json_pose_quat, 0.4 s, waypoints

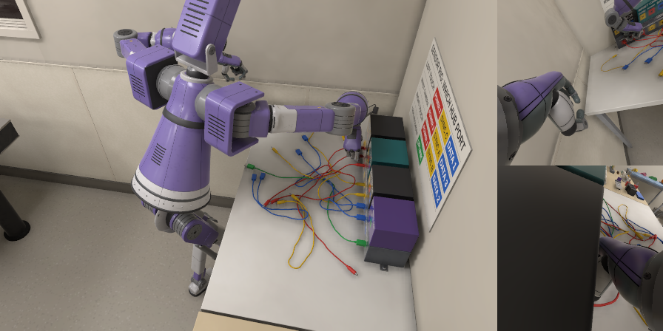R 508 -386 23, 23 -17 -96, -91 -39 -15, 0, tips 15 37 105, 19 56 108, 6 45 63, -10 43 56. L 428 189 188, 14 -12 -98, -77 60 -19, 7, tips 17 -31 106, 18 -63 108, 6 -43 74, -10 -40 66. Base. Camera -579 -823 1041, 52 50 -69, 67 -74 -3
{"right": {"position": [0.508, -0.386, 0.023], "rotation": [0.007, 0.823, -0.550, 0.143], "gripper": 0.000, "thumb": [0.015, 0.037, 0.105], "index": [0.019, 0.056, 0.108], "middle": [0.006, 0.045, 0.063], "ring": [-0.010, 0.043, 0.056]}, "left": {"position": [0.428, 0.189, 0.188], "rotation": [0.038, -0.436, 0.895, -0.087], "gripper": 0.007, "thumb": [0.017, -0.031, 0.106], "index": [0.018, -0.063, 0.108], "middle": [0.006, -0.043, 0.074], "ring": [-0.010, -0.040, 0.066]}, "base": [0.000, 0.000, 0.000]}

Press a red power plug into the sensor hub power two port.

{"right": {"position": [0.513, -0.398, 0.023], "rotation": [0.008, 0.821, -0.553, 0.143], "thumb": [0.021, 0.057, 0.091], "index": [0.024, 0.036, 0.093]}, "left": {"rotation": [0.037, -0.436, 0.895, -0.086], "middle": [0.006, -0.044, 0.075]}}
